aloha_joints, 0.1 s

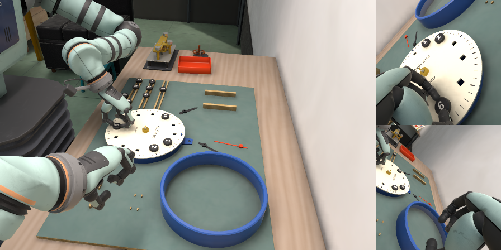R joints 68 97 -70 103 -39 46 95, 489 -310 172, 15 27 -95, 45 84 31, 17, tips 14 18 90, 14 60 92, 5 37 62. L joints 61 29 -68 125 77 -130 140, 369 7 34, -14 -4 -99, -99 2 14, 10, tips 15 -23 90, 15 -54 92, 5 -38 52. Torso joints 215. Base. Camera 622 -597 520, -8 79 -60, 99 12 3
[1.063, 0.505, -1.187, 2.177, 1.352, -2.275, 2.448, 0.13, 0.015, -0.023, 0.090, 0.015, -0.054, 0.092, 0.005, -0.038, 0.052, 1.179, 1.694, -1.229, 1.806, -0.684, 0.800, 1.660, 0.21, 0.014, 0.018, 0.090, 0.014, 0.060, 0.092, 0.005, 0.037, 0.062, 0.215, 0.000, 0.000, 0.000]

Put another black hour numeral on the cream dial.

[1.070, 0.504, -1.191, 2.183, 1.368, -2.289, 2.466, 0.10, 0.015, -0.022, 0.091, 0.015, -0.054, 0.092, 0.005, -0.038, 0.052, 1.180, 1.699, -1.228, 1.811, -0.683, 0.799, 1.662, 0.21, 0.013, 0.018, 0.090, 0.013, 0.060, 0.092, 0.005, 0.037, 0.062, 0.215, 0.000, 0.000, 0.000]
